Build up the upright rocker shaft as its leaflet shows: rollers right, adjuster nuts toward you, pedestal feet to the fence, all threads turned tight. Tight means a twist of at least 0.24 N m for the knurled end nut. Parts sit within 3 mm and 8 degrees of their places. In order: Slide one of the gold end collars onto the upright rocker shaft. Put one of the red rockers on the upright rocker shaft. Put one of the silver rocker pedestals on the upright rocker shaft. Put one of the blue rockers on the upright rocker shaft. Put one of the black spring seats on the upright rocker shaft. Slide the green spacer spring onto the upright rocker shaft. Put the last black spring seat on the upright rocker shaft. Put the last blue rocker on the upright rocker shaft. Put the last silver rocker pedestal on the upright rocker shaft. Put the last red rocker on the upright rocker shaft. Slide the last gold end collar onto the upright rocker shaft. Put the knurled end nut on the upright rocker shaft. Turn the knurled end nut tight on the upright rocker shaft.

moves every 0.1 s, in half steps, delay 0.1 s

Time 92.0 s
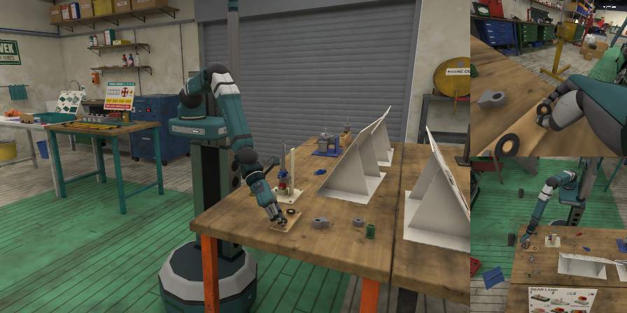C515 R535612473552585492484500401015t515525624i515566625m506544573e484503558

Rm500500497
Rm500500497
Rt502517496m500500497
hold
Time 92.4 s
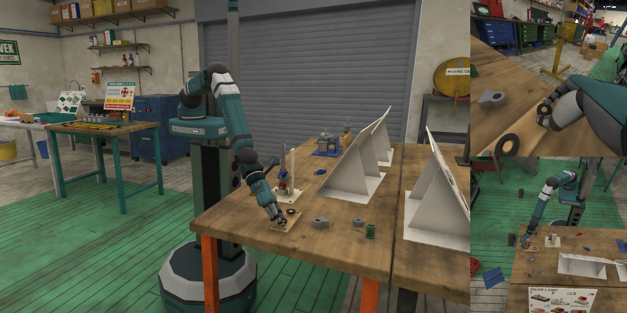C515 R535613473552585492484500401014t515525624i515566625m506544568e484503558

Rm500500497
R500496502
R500476502m500500497
R501452502
R503428513500498500500
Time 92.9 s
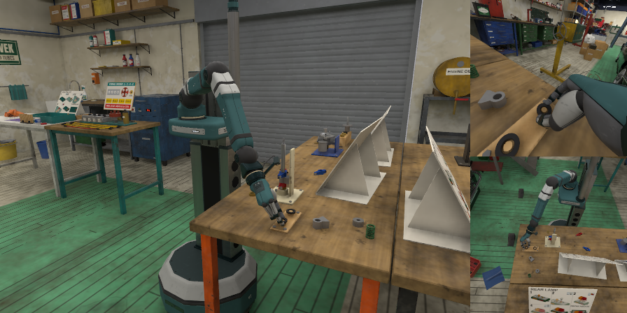C515 R535611473552585492484500401014t515526624i515566625m506544565e483501558

R507414529500496500500m500501498
R512414550500494500500
R516424570500492500500
R517434581500490500500
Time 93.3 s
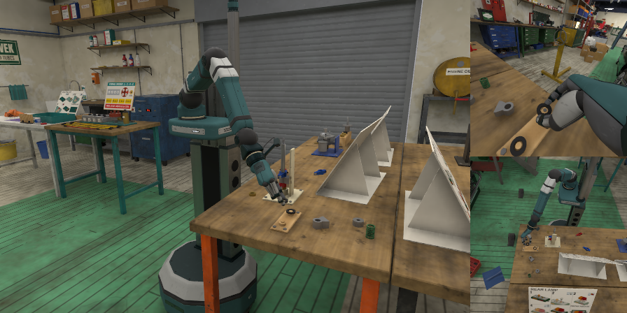C515 R536597477553585492486500401015t515526624i515566625m506544563e482487564

R516434584500490500500
R516434586502490500500
R513434588502490500500
R511434587502490500500
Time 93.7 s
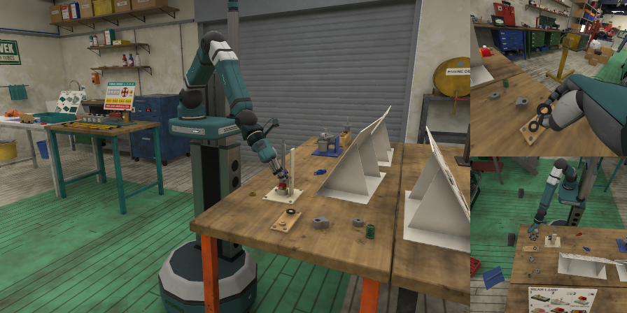C515 R538581495553585495492499400015t515526624i515566625m506545562e481472576

R508434584502490500500
R507432586502490500500
R505432588500490500500
R503434587500490500500
